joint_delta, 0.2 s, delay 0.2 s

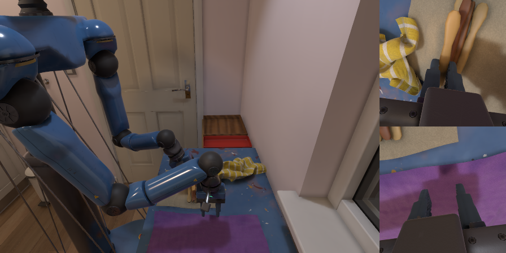R joints -11 16 98 0 -114 -79, 512 -132 884, 0 0 -100, 100 -1 0, 40. L joints -32 -5 119 -14 -92 -56, 438 52 879, 44 1 -90, -90 -8 -43, 13. Torso joints 685. Base. Camera 494 -612 1504, -7 87 -48, 100 6 -5

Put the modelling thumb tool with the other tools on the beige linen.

L468486487484532512497 B500500500
